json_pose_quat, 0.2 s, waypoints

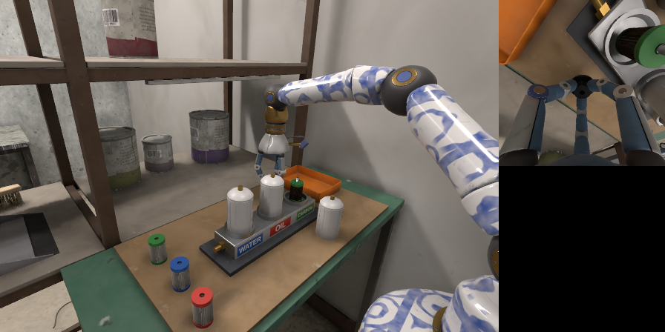R 621 -155 104, -1 1 -100, -25 97 2, 20, tips 0 -17 146, 15 9 146, -17 9 147. Base. Camera 151 445 460, 64 -67 -38, -72 -70 3
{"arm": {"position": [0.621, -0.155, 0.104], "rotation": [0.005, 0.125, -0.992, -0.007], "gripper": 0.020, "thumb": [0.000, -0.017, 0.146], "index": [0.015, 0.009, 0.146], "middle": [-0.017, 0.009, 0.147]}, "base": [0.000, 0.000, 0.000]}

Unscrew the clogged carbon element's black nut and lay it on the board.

{"arm": {"position": [0.641, -0.156, 0.060], "rotation": [0.001, 0.072, -0.997, -0.004], "gripper": 0.005, "thumb": [0.000, -0.003, 0.139], "index": [-0.002, 0.000, 0.135], "middle": [0.004, -0.003, 0.134]}}
